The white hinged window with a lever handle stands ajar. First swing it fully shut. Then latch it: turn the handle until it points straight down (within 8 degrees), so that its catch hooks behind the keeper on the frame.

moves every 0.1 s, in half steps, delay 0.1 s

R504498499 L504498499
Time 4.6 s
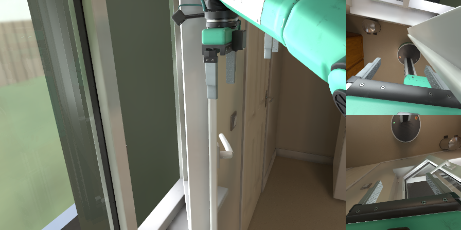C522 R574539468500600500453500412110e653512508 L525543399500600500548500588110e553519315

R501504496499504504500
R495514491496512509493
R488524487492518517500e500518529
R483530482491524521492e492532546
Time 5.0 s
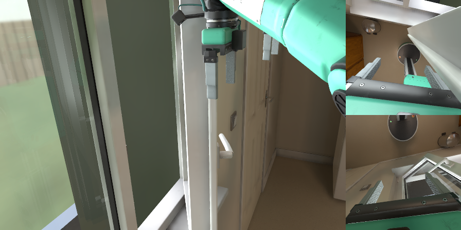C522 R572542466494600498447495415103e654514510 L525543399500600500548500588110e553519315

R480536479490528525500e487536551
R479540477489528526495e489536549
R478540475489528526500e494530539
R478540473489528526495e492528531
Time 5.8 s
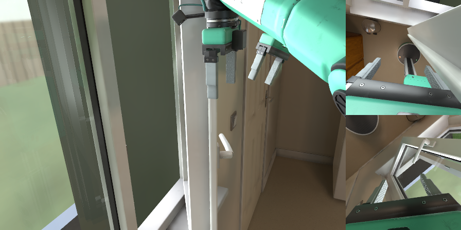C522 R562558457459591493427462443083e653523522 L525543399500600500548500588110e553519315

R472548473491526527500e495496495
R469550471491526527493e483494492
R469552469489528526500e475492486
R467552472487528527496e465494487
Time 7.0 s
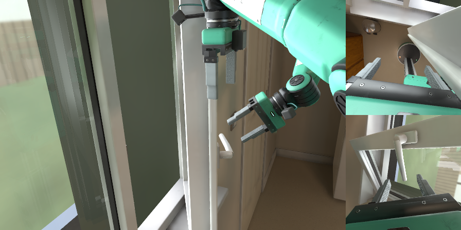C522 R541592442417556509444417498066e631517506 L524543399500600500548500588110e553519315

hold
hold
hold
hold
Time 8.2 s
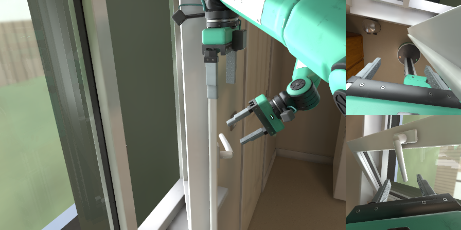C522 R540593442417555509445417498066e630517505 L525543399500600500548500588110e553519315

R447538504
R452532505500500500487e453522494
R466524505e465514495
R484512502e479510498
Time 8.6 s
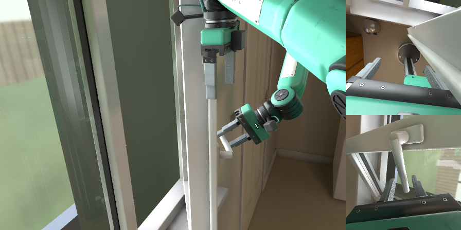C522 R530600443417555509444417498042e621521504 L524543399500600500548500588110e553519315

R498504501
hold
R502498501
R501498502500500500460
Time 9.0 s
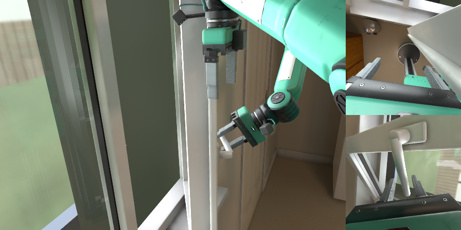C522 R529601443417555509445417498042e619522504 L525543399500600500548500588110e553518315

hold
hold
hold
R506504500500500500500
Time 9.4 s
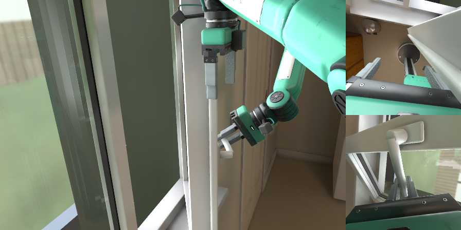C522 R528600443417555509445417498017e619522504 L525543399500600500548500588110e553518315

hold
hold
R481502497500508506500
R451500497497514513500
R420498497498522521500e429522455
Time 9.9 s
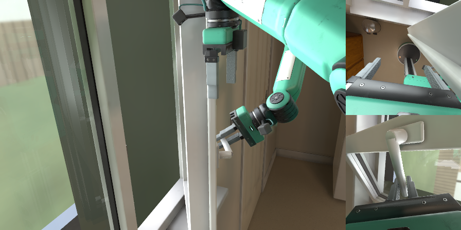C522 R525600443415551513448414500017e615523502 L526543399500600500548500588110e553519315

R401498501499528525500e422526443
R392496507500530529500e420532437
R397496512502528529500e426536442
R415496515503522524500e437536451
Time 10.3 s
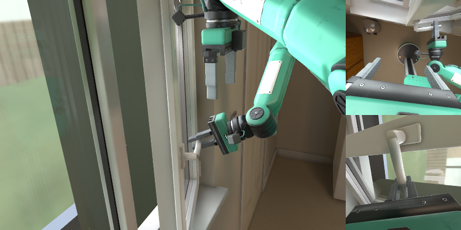C522 R503599444412536530465407509017e599529490 L524543399500600500548500588110e552519315

R432496517504518522500e447534459
R450496514505514517500
R462498513504512513500 L506498500
R474498509503508510500
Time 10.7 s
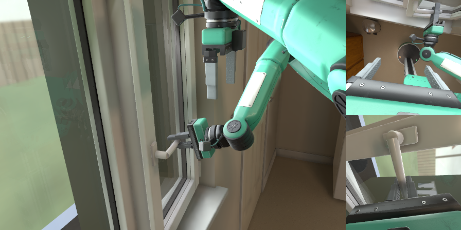C522 R490599447412525541477403510017e591534483 L525543399500600500548500588110e553519315

R479498508502506508500
R485498504502504506500
R488500503502504506500
R492500502
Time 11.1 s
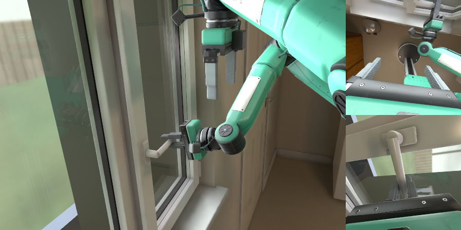C522 R486599449413521545481402509017e589536481 L525543399500600500548500588110e553519315

R492500502501502502500
R492500502500504500500
R492500502
R492500502500504500500
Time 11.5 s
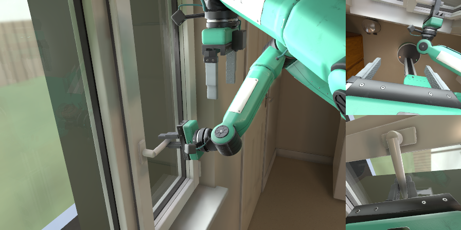C522 R484599450414520547482402509017e587538480 L525543399500600500548500588110e553519315

R492500502
R492500502500502500500
R494500502500502500500
hold
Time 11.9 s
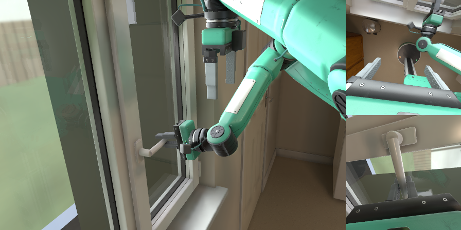C522 R482599451415520549482402510017e586539479 L525543399500600500548500588110e553519315

R498500501
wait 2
R494512502490500507500
R490526503477500513500e485526513
R487546499466500518500
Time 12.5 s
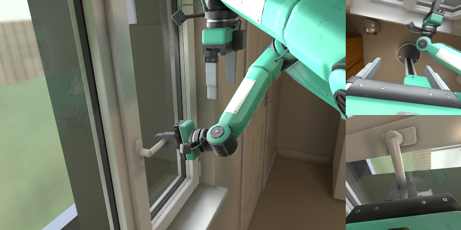C522 R482599450415519549485402512017e586540480 L525543399500600500548500588110e552519315

R486566494461500517500
R482570488461500517500
R481564484461498515500
R478558481463498515500
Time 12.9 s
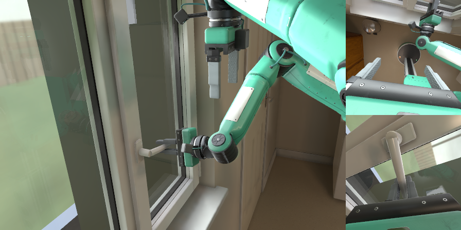C522 R482606449412518545500407536017e581549485 L526543400500600500548500588110e552519316

R478554479464498514500 L495500497
R477552475466498512500
R474550474466496512500
R473548470466496514500e478550504
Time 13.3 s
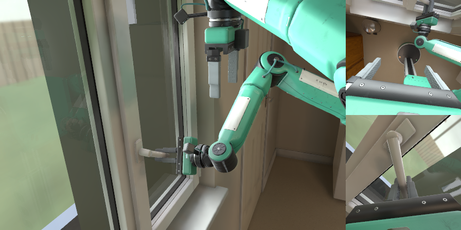C522 R480611447410517541510418556017e578556488 L526543400500600500548500588110e552519316

R472544468466496514500e479550500
R469542465466496514500e479552498
R469538463466496514500
R468534461466496514500
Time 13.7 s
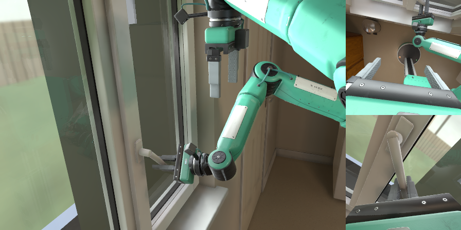C522 R478615443408514536519436574017e575564489 L526543400500600500548500588110e552519316

R467532457466496514500
R465528456465496516500
R464524454467496515500e482542480
R467520455471496514500e486520471
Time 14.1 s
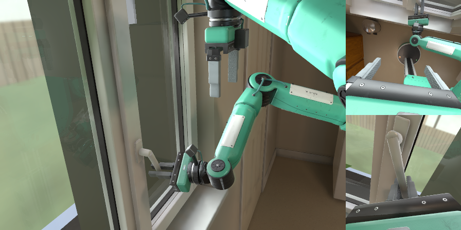C522 R475619437406510533527462589017e571576489 L526543400500600500548500588110e552519315

R468516459474496511500e488504466
R469512463480494510500e491498467
R472510466483494507500e492496471
R472508466487496506500e492500473
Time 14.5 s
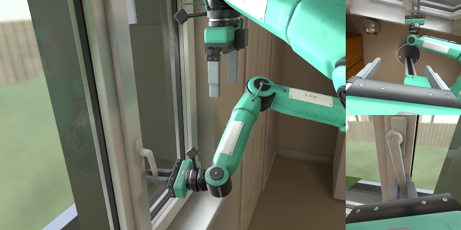C522 R473620433405507531529481594017e570575484 L526543400500600500548500588110e552519315

R472506466487496506500e492500473
R472506466487496506500e492502473
R472504466487496506500e492502473
R472502466487496506500e495498474
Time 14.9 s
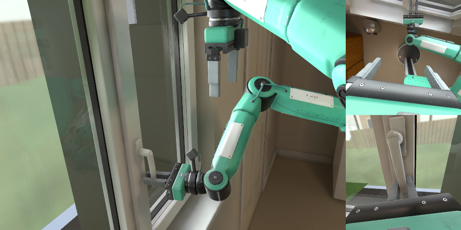C522 R472620431405505530530493595017e569574480 L526543401500600500548500588110e552519315

R472502468489496505500e495498474
R475500472493496504500e497498480
Re497504488
hold
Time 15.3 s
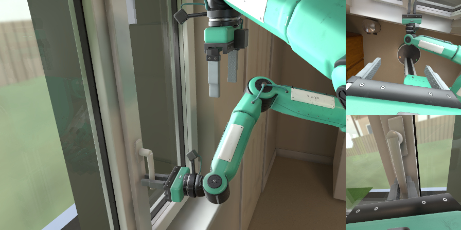C522 R471620429405504530530500595017e569573478 L526543400500600500548500588110e552519315

hold
R492500486500496500516
R507498494500496500540
R515498494500496500540e505488511
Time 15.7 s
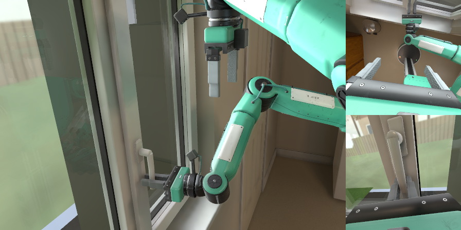C522 R471620429405504530530500595018e569573479 L526543400500600500548500588110e552519315

R531494498500500500540e507484509
R555490497498500501525e506484507
R577492493498500501520 L515496510
R591494483
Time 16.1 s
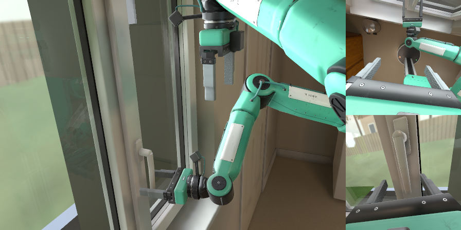C522 R477620427404504528528501596093e571569481 L525543399500600500548500588110e553518315

R594498472500500500511e503486497
R583498469e502488493 L498500494
R567496471e501490487 L500500494
R541496484e500498492 L504498499
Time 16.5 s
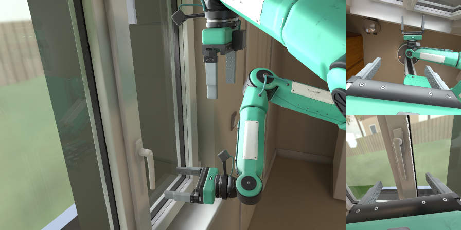C522 R495619422404504528528501596110e572566481 L525543399500600500548500588110e553519315

hold
R505498505
hold
hold
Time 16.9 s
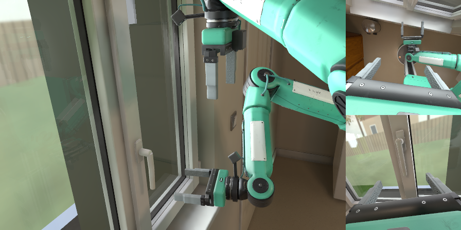C522 R498619421404504528528501596110e572566481 L525543399500600500548500588110e553519315

hold
R505498496
hold
hold
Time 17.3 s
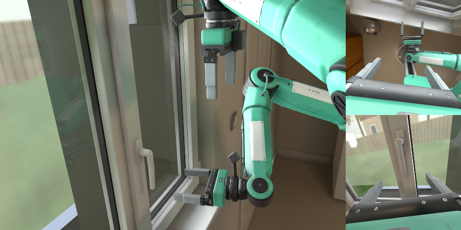C522 R498619420404504528528501596110e572566480 L524543399500600500548500588110e553519315

hold
hold
hold
hold
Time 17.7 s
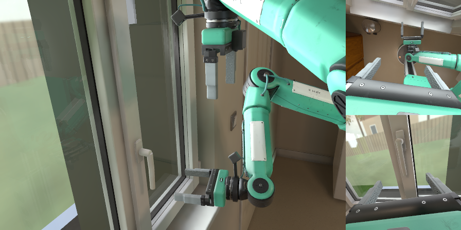C522 R498619420404504528528501596110e572566480 L525543399500600500548500588110e553519315

hold
hold
hold
hold
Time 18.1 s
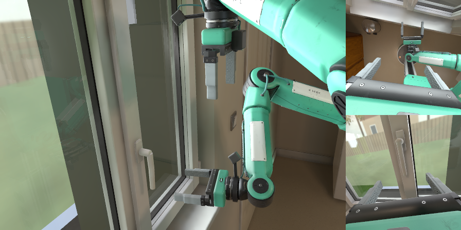C522 R498619420404504528528501596110e572566480 L525543399500600500548500588110e553519315

hold
hold
hold
hold
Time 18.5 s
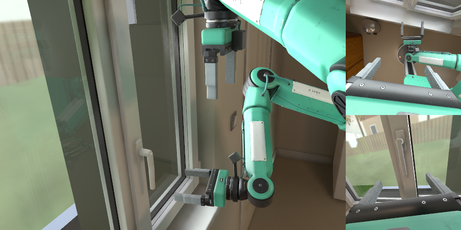C522 R498619420404504528528501596110e572566480 L525543399500600500548500588110e553519315

done
